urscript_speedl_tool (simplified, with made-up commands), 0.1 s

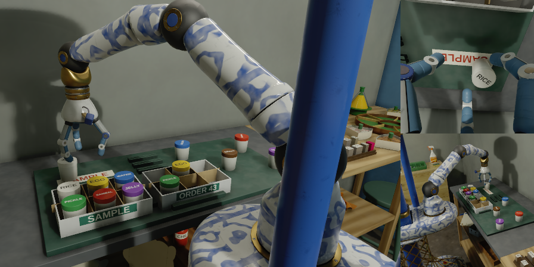R -306 344 780, 0 100 -1, -100 0 -9, 76, tips 0 -46 147, 40 23 147, -40 23 147. Base. Camera 453, 2 34 94, 100 -4 0

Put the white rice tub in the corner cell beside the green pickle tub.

speedl(in_tool([-0.067, 0.133, 0.008, 0.00, -0.01, -0.27]), a=5)
rq_move(119)
set_thumb([0.000, 0.000, 0.000])
set_index([0.000, 0.000, 0.000])
set_middle([0.000, 0.000, 0.000])
set_base([0.000, 0.000, 0.00])
